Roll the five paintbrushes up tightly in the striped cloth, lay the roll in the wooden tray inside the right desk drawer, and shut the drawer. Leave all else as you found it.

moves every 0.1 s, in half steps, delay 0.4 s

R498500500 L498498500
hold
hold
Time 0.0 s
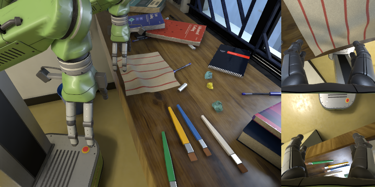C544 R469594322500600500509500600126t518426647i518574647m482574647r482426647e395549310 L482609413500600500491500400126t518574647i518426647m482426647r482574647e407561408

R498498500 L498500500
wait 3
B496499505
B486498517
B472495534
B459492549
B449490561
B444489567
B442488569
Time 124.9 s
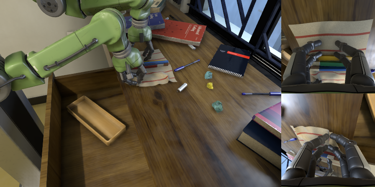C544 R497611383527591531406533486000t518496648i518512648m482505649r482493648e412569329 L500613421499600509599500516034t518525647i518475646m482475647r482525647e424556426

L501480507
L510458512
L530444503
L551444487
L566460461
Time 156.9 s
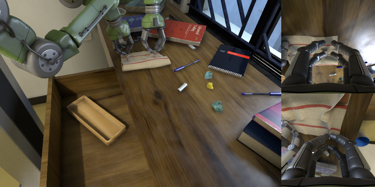C544 R483611435519593530406526479000t518496648i518511648m482505649r482494648e433568351 L515611435505597475598500522018t518518647i518484647m482483646r482517646e436553437

hold
L496498498501500498500
L495498497
L495498497499500497500
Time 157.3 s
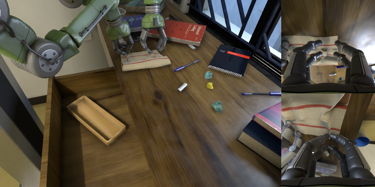C544 R483611435519593530406526479000t518496648i518511648m482505649r482494648e433568351 L515611435505597475598500521034t518525647i518475647m482475647r482524647e436553437

hold
hold
hold
L496506496
L494512495
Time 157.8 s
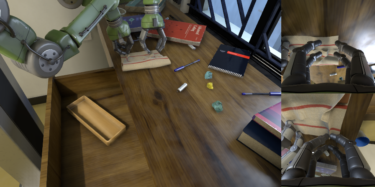C544 R483611435519593530406526479000t518496648i518511648m482505649r482494648e433568351 L515611435506597475598499521034t518525647i518475647m482475647r482525647e435553437

L493510496
L496504498
hold
hold
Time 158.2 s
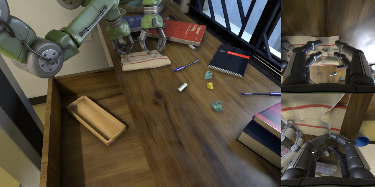C544 R483611435519593530406526479000t518496648i518511648m482505649r482494648e433568351 L515612435507596475598499522034t518525647i518475647m482475647r482525647e434554437

L496502498t500494499i500504500m500505500r500495500
L492500498
L490500497t500495500m500505500r500495500
L492500498t500496500i500504500m500505500r500495500
L493500496t500496500i500503500m500505500r500495500
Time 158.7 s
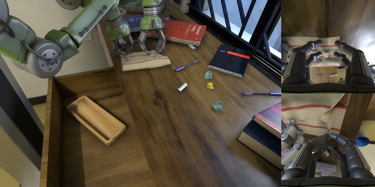C544 R483611435519593531406526479000t518496648i518511648m482505649r482494648e433568351 L514613434507597475598499521033t518525647i518476646m482475647r482525647e434554437

L493500496t500495500i500503501m500505500r500495500
L493500496t500496500i500503501m500505500r500495500
L492502498t500496500i500503501m500505500r500495500
L492502498t500495500i500504500m500505500r500495500
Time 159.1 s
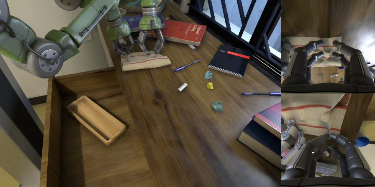C544 R483611435519593531406526479000t518496648i518511648m482505649r482494648e433568351 L513613434507597475598499522021t518518646i518481646m482481647r482518647e432555436

L492502498i500504500m500505500r500495500
L493502496t500496500i500504501m500505500r500495500
L493502496t500495500i500504501m500505500r500495500
Lt500495500i500504500m500505500r500495500
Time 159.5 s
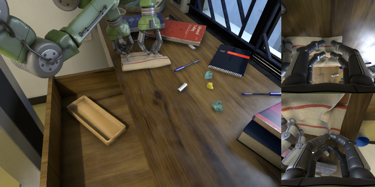C544 R483611435519593531406526479000t518496648i518511648m482505649r482494648e433568351 L512613434507597475598499522011t518513646i518486646m482487647r482512647e431555436

L496502498500500500500t500495500i500505500m500505500r500495500
Lt500495500i500505500m500506500r500494500
Lt500496500i500506500m500507499r500493499
Lt500497499i500502499m500505498r500496498
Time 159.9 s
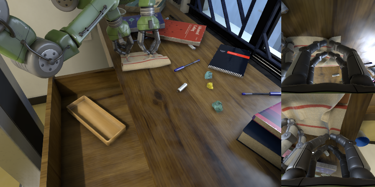C544 R483611435519593530406526479000t518496648i518511648m482505649r482494648e433568351 L511613434507597475598499522003t518509647i518490647m482492647r482508647e430555436

Lt500493497i500509496m500510495r500490495
Lt500489495i500514494m500516493r500484493
Lt500487494i500518492m500518491r500481491
hold
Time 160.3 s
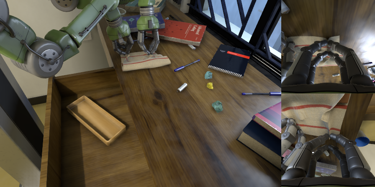C544 R483611435519593531406526479000t518496648i518511648m482505649r482494648e433568351 L510612434507597475598498522000t518506648i518491648m482494649r482506649e430555436

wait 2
R500496496 L497502496
R500494491 L498498495
R501492489 L498496495
R503492490 L499492493
R502492492 L501484489t500490496i500513495m500514494r500486494
R502494492 L503480486499500502500t500493497i500510496m500510495r500489495
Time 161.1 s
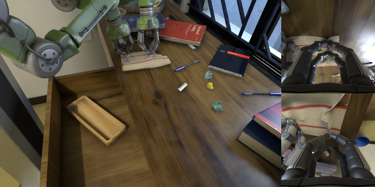C544 R484611435519593531406526479000t518496648i518511648m482505649r482494648e433568351 L510613433507597475598499521000t518505648i518491647m482495648r482505648e430555436

L501486489
Lr500489495
hold
hold
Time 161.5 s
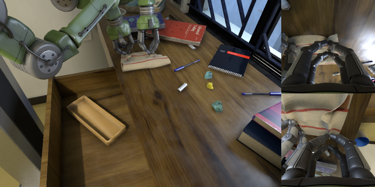C544 R484610433519593531406526479000t518496648i518511648m482505649r482494648e433568350 L511610432507597475598499522000t518505648i518491648m482494648r482505648e430554435

hold
R501482485500500504500 L509480487502500501500
R505466467498500508500 L520464469
R510462452499500506500t500508496m500488494 L521460452502500501500
R513470442500500504500t500509496i500487495m500487494r500513494 L518468440504500502500
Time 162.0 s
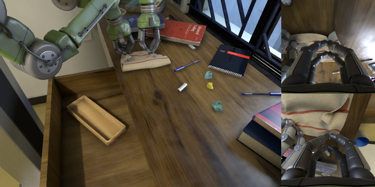C544 R484609433519593530406526479000t518496648i518511648m482505649r482494648e433568350 L511609431506597474598500522000t518505648i518491648m482494648r482505648e431554435

R514482436t500510495i500486494m500485493r500515493 L516480432504500500500
R512494435t500511495i500484493m500484492r500516492 L514494431504500500500
R509508440t500512494i500483492m500483491r500517491 L512510435
R510518447t500511494i500484493m500484492r500516492 L511520445502500501500
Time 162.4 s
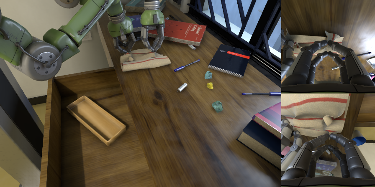C544 R486603426515594530405522479000t518496648i518511648m482505648r482494648e433568348 L514603424505597476598500521000t518505648i518491648m482494648r482505648e434551433

R509526460t500508497i500488496m500488495r500512495 L507528459i500511496m500512495
R504526473i500489496m500489495r500511495 L505526471501500498500i500510496m500511496
R502518487 L501518485
hold
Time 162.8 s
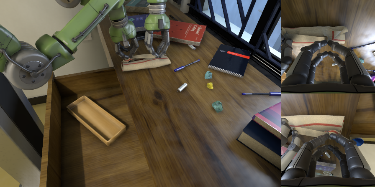C544 R489604411514594531405521479000t518496648i518511648m482504648r482494648e429569340 L518604409504598479598500521000t518505648i518491648m482494648r482505648e439549427

R498502499t500508496m500488495r500512495 L497500501500500500500i500509497m500512495r500489495
Rt500509496i500487495m500487494r500513494 Lt500493497i500510496m500513494r500487494
Rt500510495i500486494m500485493r500515493 Lt500492496i500512494m500515493r500486493
Rt500511494i500484493m500484492r500516492 Lt500491496i500513494m500516493r500484493
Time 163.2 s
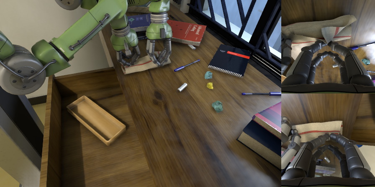C544 R490607408514594531405521479000t518496648i518511648m482505649r482493648e427569338 L519608405505598479598500521000t518504647i518493647m482494648r482505648e439550425

Rt500512494i500483492m500483491r500517491 Lt500490495i500515493m500517491r500483491
L498498499t500492496i500512495m500514493r500486493
R498500499t500504497i500490495m500492495r500509495 Lt500499498i500505497m500507496r500494496
R499500497t500488499i500505498m500509498r500492498 L499498497t500512500i500492499m500492498r500509498
R496500496t500478499i500515499m500521499r500481499 L502496496t500518500i500483500m500482499r500518499
R493498496t500478499i500518500m500521499r500480499 L505496498t500518500i500483500m500482499r500518499
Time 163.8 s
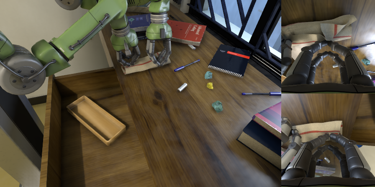C544 R490607407514594530405521479000t518496648i518511648m482504648r482494648e427569338 L519608405504598479598500521000t518504647i518493647m482494648r482505648e439550425

R491496496i500517500r500485500 L507496499m500487500r500513500
R492496494t500496500i500512500m500507500 L506494501i500495500m500494500
R495500482i500506500 L504482504
R497502470i500499500 L502470510
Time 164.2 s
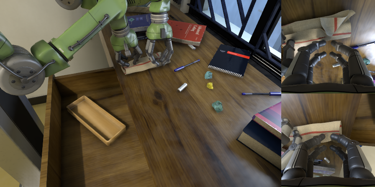C544 R489608407514594530405521479021t518481647i518518646m482516647r482483647e426569337 L519608404504598479598500521019t518518647i518483647m482484647r482516647e440550425

R499504462i500496500 L499464524
R501502458 L492466539
R503498457 L485478553
R504490455 L481490557
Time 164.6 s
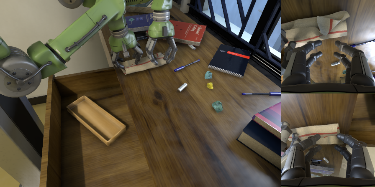C544 R489607404514594530405521479043t518473647i518531646m482527647r482473646e425569336 L521605405504598479598500521034t518525647i518476647m482476647r482525646e441549425

R497474461 L482496549
R490458466 L485498535
R488454474 L492498521
R489462481
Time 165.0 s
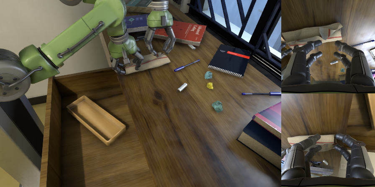C544 R490607394514594531405521479039t518473647i518527646m482527647r482473646e420569332 L519599415505598479598500521034t518525646i518475647m482475647r482525646e439548429

R493478492
R496492498
hold
hold
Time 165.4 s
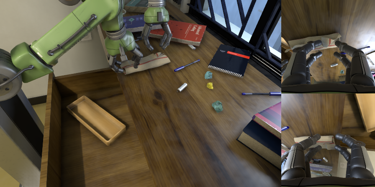C544 R488599388514594531405521479038t518473647i518527646m482527647r482473646e417567331 L517599421505598479598500521034t518525646i518475647m482475647r482525646e438548431

hold
hold
hold
R499500502
hold
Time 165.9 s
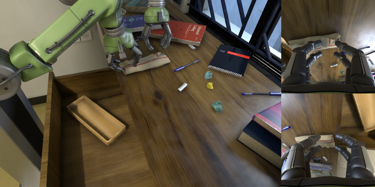C544 R487598388514594530405521479038t518473647i518527646m482527647r482473646e417567331 L517599420504598479598500521034t518525646i518475647m482475647r482525646e438548431

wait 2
R502498492498510504500t500505500i500496500m500495500r500504500 L487498500500496500500t500506500i500494500m500494500r500506500
R503496484496522504500 L473500500498494499500t500511500i500488500m500488500r500511500
R508494475494534508500i500496500m500496500r500504500e502498501 L463500502498492499500t500515500i500484500m500484500r500516500e466522501
R511492470495542511500t500502499m500497499e512498508 L460500505498492499500t500513500i500486500m500486500r500514500e481514502
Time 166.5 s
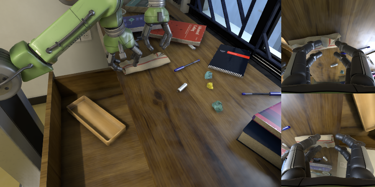C544 R487598388514594530405521479038t518473647i518527646m482527647r482473646e418567331 L517599420504598479598500521034t518525646i518475647m482475647r482525646e438548431

R514494467494546513500t500506498i500493498m500492497r500508498 L458502504498492499500e461516503
R517494466492548512500t501500500i500499500m500500501r500501500 L458502504496492498500e457516501
R515494465492548512500t500498501i500500501m500502501 L459504502496492500500i500498500m500498500r500502500
R515494465492548512500t500497501 L462506501497492501500
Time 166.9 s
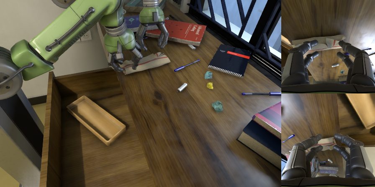C544 R489597384515596525401516497030t518478647i518523646m482522647r482477646e418567332 L512599421506598479597500526059t518538647i518463647m482463647r482537647e433551431

R515494465492546512500 L467510499498494499500
R515492465492548512500 L473516496498496499500
R515494465491548513500 L479520492
R515494465491548513500e522478509 L485522490e492508498
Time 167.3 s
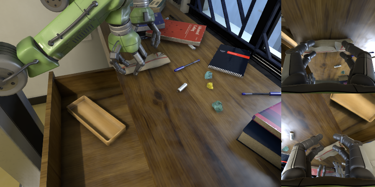C544 R492596376513598515405508531027t519479646i518521646m482521647r482479646e421565334 L503600421508597477595500532071t518543647i518457647m482457647r482543647e424554431

R515494465492546512500 L488520492
R514494467495542511500 L493516492
R510496476496532509500 L505512485502500501500
R506496483496524504500 L520504477
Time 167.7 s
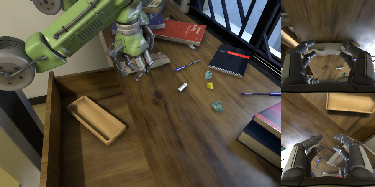C544 R496595367506600505424501565028t519478646i518522647m482522647r482478646e427562337 L498605420509597476594500534071t518543647i518457647m482456647r482544647e417557431

R503498490 L528500474502500501500
R500498496500504500500 L530500475
L533498478503500499500
L533496478
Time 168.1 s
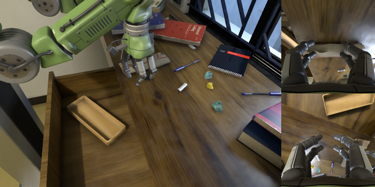C544 R499594362501600501441500581028t519478646i518522647m482522647r482478646e430559337 L499607418508597477594500534071t518543647i518457647m482456647r482544647e416558430

L531496477
L530496475502500501500
L528496474
L528496471
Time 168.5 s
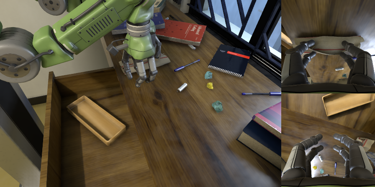C544 R499594361500600501444500583028t519478646i518522647m482522647r482478646e431559338 L507607412508597479594500534071t518543647i518457647m482456647r482544647e425555428

L524498469503500499500
L520500468
L517496466t500501500
L512488470500498500500
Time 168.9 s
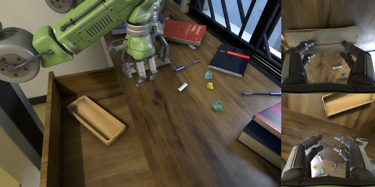C544 R499594361500600501444500583028t519478646i518522647m482522647r482478646e431559338 L513607406507598480594500534071t518543647i518456647m482456647r482544647e432553426

L505466485
L497444505
L488438534498500499500
L479446556496502498500
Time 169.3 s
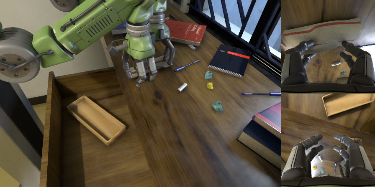C544 R499594361500600501444500583028t519478646i518522647m482522647r482478646e430559338 L517606400507598481594500534072t518544647i518456647m482456647r482544647e436551424

L479456556
L484468546498500499500
L492482525
L496494507
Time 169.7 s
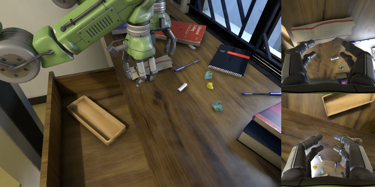C544 R499594361500600501444500583028t519478646i518522647m482522647r482478646e430559338 L516596403507598480594500535072t518544647i518456647m482456647r482544647e437548424

hold
hold
hold
hold
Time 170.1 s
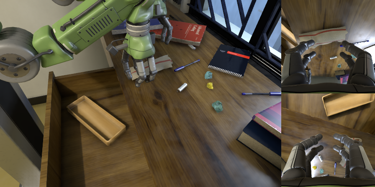C544 R499594361500600501444500583028t519478646i518522647m482522647r482478646e431559338 L514590411508597479594499534072t518544647i518456647m482456647r482544647e434547428

hold
L498500504
hold
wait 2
Rt500502499i500497499m500497499r500502499 L487496522504500502500
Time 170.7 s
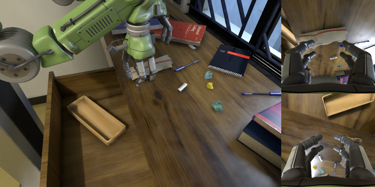C544 R499594361500600501444500583028t519478646i518522647m482522647r482478646e430559338 L514590411508597479594500534072t518544647i518456647m482456647r482544647e434547428

R501498503t500506498i500491497m500492497r500507498 L477496547507502504500
R516500517t500501500i500498500m500498500r500501500 L468496569510504503500
R534502535t500503500i500495499m500495499r500505499e542492519 L464496587512504504500
R553502551t500497502i500504502m500504502r500497502 L460496594515504505500
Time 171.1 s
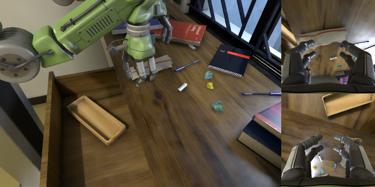C544 R499594361500600501444500583028t519478646i518522647m482522647r482478646e430559338 L514590412508598479594500534072t518544647i518456647m482456647r482544647e434547428

R566502561t500498501i500504501r500497501 L460496594515502505500
R572504567500498500500 L461498592515502505500
R573504569m500502500 L463496589515504505500
R574502568 L468494574513504504500
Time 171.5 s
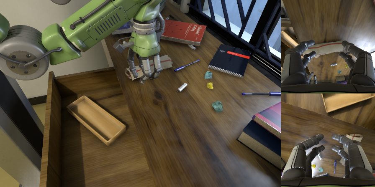C544 R504594366500600500444500583019t519482646i518516645m482517645r482482645e435558339 L507590428505599487595500532072t518544647i518456647m482456647r482544647e430547431

R572502567 L474496552509502504500
R568506565 L487496527
R565510563
R561516561
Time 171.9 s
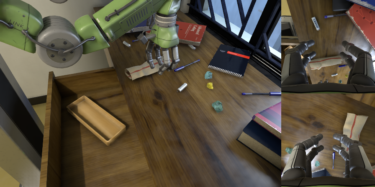C544 R520596380499600500443500582026t519479647i518521647m482521647r482479646e451556348 L499589447502600497595499530072t518544647i518456647m482456647r482544647e426548435

R558520558
R555524556
R552524552
R542522545
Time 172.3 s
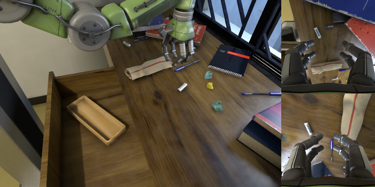C544 R536598396499600500443500582026t519479647i518521647m482521646r482479646e470549360 L497589453500600500596500529072t518544647i518456647m482456647r482544647e424548436

R532516536
R517508520
hold
hold
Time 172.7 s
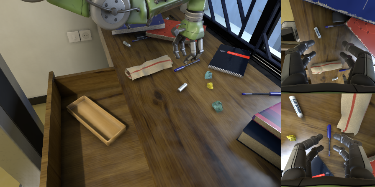C544 R547604407499600500443500582026t519479647i518521647m482521646r482479646e481539368 L497589453500600500596500529072t518544647i518456647m482456647r482544647e424548436

hold
hold
L498500499
R497498496 L499500497
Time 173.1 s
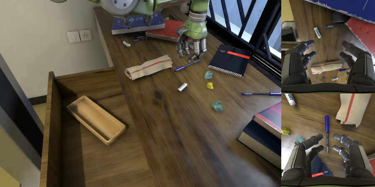C544 R550605410499600500443500582026t519479647i518521647m482521646r482479646e483535370 L497589453500600500596500529072t518544647i518456647m482456647r482544647e424548436

R497498496
hold
L498498499
hold
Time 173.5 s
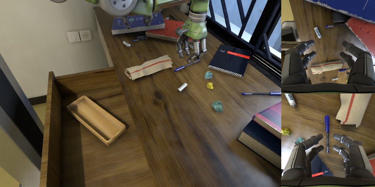C544 R550605410500600500443500582026t519479647i518521647m482521646r482479646e483535370 L497589452500600500596500529072t518544647i518456647m482456647r482544647e424548436

R498502499e502510501
R500518500
R501536498500502500500
R501538498
R496536498
R498518499
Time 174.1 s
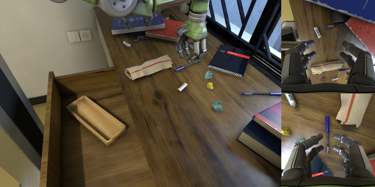C544 R550605409500600500443500582026t519479647i518521647m482521646r482479646e483536370 L497589452500600500596500529072t518544647i518456647m482456647r482544647e425548436

hold
hold
Rt500503500i500497500m500498500r500502500
R496498498t500505500i500495500m500495500r500504500
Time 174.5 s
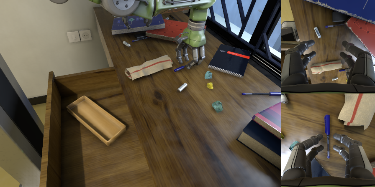C544 R550613409499600500444500583026t519479647i518521647m482521646r482479646e485535371 L497589452500600500596500529072t518544647i518456647m482456647r482544647e425548436

Rt500505500i500495500r500504500
Rt500505500i500495500m500495500r500505500
Rt500505500i500495500m500495500r500505500
Rt500505500i500495500m500495500r500505500
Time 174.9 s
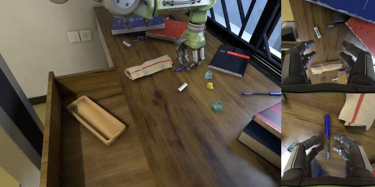C544 R550614410500600500444500583023t519481647i518520647m482520646r482480646e485535371 L497589452500600500596500529072t518544647i518456647m482456647r482544647e425548436

Rt500505500i500495500m500495500r500505500
Rt500505500i500495500m500495500r500505500
Rt500501500i500497500m500495500r500505500
Ri500500499m500495500r500505500
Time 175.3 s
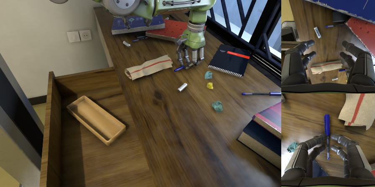C544 R550614410500600500444500583010t519487647i518514647m482514647r482485646e485535371 L497589452500600500596500529072t518544647i518456647m482456647r482544647e425548436

Rt500503498i500496498m500498499r500502499
Rt500508497i500491497m500494497r500506497
Rt500510496i500487495m500489494r500511494
Rt500508497i500490496m500490495r500509496
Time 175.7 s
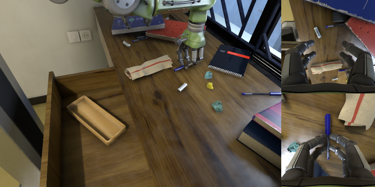C544 R550614410500600500444500583006t519490647i518511647m482509647r482490647e485535371 L497589452500600500596500529072t518544647i518456647m482456647r482544647e425548436

Rt500506498m500492497r500507498
Rm500494498r500505499
Ri500492497
Ri500493498r500505498
